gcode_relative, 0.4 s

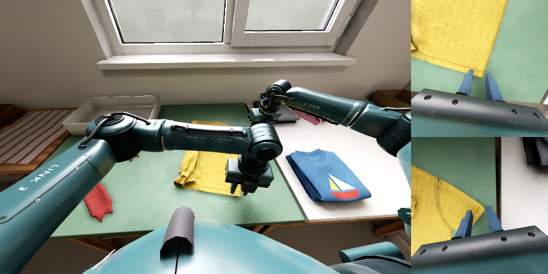R 547 -298 30, 17 7 -98, 6 -100 -6, 31. L 293 -141 27, 1 6 -100, -25 -97 -6, 28. Base. Head -8 43. Camera 111 -12 434, 73 -10 -68, -14 -99 0

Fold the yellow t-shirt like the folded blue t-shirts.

T1 G91 G1 X-1.7 Y2.0 Z-9.5
T2 G91 G1 X1.2 Y1.1 Z-8.1
